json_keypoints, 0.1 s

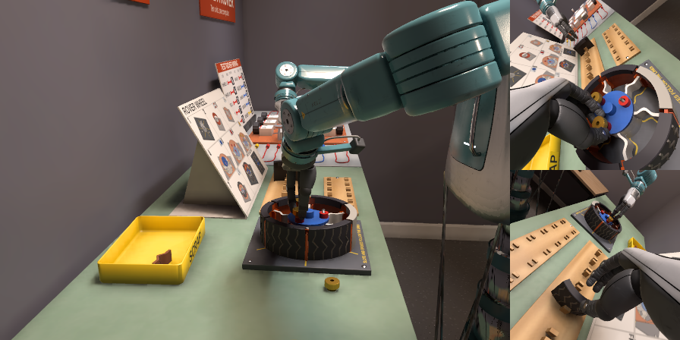R 493 -358 93, 0 0 -100, 1 100 0, 24, tips 15 27 125, 24 66 125, 7 66 125. L 448 79 77, 1 1 -100, -26 97 0, 17, tips 16 -31 124, 24 -62 126, 6 -63 125. Base. Camera 421 888 387, 13 -95 -27, -99 -13 -2
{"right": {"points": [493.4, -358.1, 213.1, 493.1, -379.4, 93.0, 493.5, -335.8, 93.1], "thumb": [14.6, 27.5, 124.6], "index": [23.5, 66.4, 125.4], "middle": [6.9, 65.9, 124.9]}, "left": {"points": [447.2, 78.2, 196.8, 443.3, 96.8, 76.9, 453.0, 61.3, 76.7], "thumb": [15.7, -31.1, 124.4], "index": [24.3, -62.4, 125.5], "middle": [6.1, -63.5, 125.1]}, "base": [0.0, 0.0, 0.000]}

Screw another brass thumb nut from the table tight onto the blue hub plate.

{"right": {"points": [493.7, -358.0, 213.2, 493.3, -379.3, 93.1, 493.7, -335.7, 93.3], "thumb": [14.7, 27.6, 124.6], "index": [23.5, 66.7, 125.4], "middle": [6.9, 65.8, 125.0]}, "left": {"points": [448.3, 77.9, 196.9, 450.3, 89.4, 77.0, 449.0, 67.5, 76.8], "thumb": [15.9, -45.5, 120.4], "index": [22.8, -54.7, 123.3], "middle": [6.0, -56.8, 122.5]}, "base": [0.1, 0.0, 0.000]}
